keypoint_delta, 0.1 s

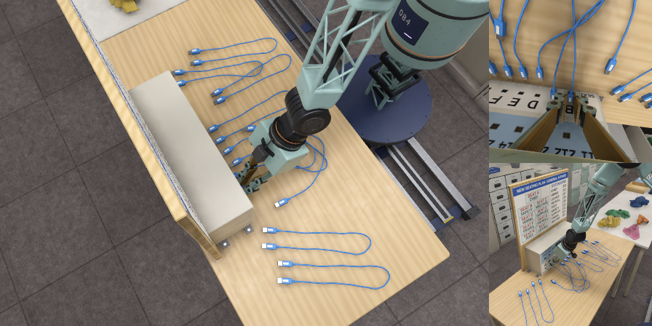R -20 1025 296, -42 87 -25, 51 0 -86, 15. Camera 1093, -2 94 33, 100 2 0

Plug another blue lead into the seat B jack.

R501501500491498509502498489
